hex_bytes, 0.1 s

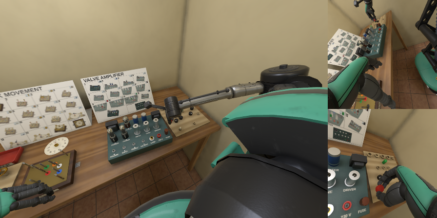R 41 452 397, -1 100 1, 22 -1 98, 13, tips 15 33 123, 24 61 125, 7 60 125, -10 43 56, -22 42 51. L -379 426 17, 0 100 0, -62 0 -79, 96, tips 15 12 123, 21 -106 124, 4 -106 125, -13 -107 122, -28 -104 102. Base. Head -37 42. Camera 588, 1 68 73, 100 -1 0

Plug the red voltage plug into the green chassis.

8907508487FD8017CCFFF800800800800800800800800800800800800800800800800800800800800800000800800800800800800800800800800800800800800800800800800800800
